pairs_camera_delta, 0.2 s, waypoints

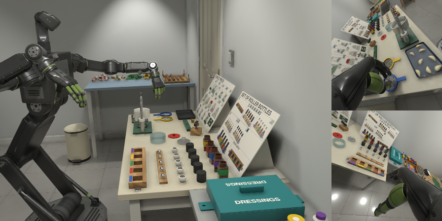R -378 -30 1177, 3 96 28, 98 3 -18, 96, tips 15 -12 123, 21 106 124, 4 106 125, -13 107 122, -28 104 102. L -62 -85 2031, 3 96 28, -33 -26 91, 12, tips 15 -34 124, 24 -61 126, 6 -61 125, -10 -40 65, -22 -39 59. Base. Camera 597, -3 -96 -28

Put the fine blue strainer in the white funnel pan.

R: position x=+0 y=+0 z=+0 rotation rx=-0.3 ry=+0.1 rz=-0.3 thumb thumb_x=+0 thumb_y=+0 thumb_z=+0 | L: position x=+12 y=+20 z=+27 rotation rx=+0.1 ry=-7.7 rz=-2.6 grip=+17 thumb thumb_x=+0 thumb_y=+9 thumb_z=+0 index index_x=+0 index_y=-8 index_z=+0 middle middle_x=+0 middle_y=-8 middle_z=+0 ring ring_x=+0 ring_y=+0 ring_z=+1 little little_x=+0 little_y=+0 little_z=+0 | base forward=+1 left=+0 turn_left=+0.0
